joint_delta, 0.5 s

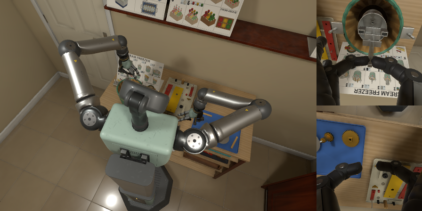R joints 111 56 -125 134 -69 -4 68, 376 -265 221, -1 0 -100, -9 100 0, 22, tips 0 -20 128, 23 103 129, 0 19 130, -23 102 130. L joints 127 38 -132 98 -67 27 48, 560 267 355, 1 -5 -100, 13 99 -5, 1, tips 0 12 129, 23 -78 145, 0 -7 131, -23 -78 145. Torso joints 920. Base. Camera -242 -132 1327, 52 10 -85, 24 -97 3

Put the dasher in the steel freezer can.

R500501500500500500499499t500500500i500500500m500500500r500501499 L372549560525526367512499t500490494i500500500m500517489r500500500 B500500500
